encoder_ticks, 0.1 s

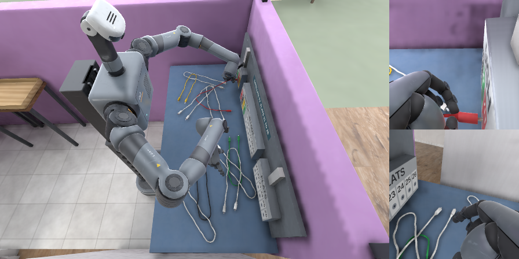R joints 65 67 -78 117 -129 103 -6, 471 -241 143, 42 0 -91, -17 -98 -8, 71, tips 17 -13 122, 29 105 124, 6 44 75, -13 40 66. L joints 59 62 -76 68 -124 78 -24, 616 422 66, 43 4 -90, 48 -86 19, 0, tips 15 -37 107, 24 -53 109, 6 -45 63, -14 -43 56. Torso joints 757. Base. Camera 368 -569 984, -3 53 -85, 100 -1 -4
2782,2805,1163,3380,582,3220,1980,71,17,-13,122,29,105,124,6,44,75,-13,40,66,2721,2751,1185,2818,639,2936,1777,0,15,-37,107,24,-53,109,6,-45,63,-14,-43,56,757,0,0,2048

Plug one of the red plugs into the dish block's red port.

2782,2804,1163,3375,582,3218,1977,71,17,-13,122,29,105,123,6,44,75,-13,40,66,2725,2740,1186,2799,636,2928,1766,0,19,-47,103,23,-42,103,6,-45,63,-13,-42,57,757,0,0,2048
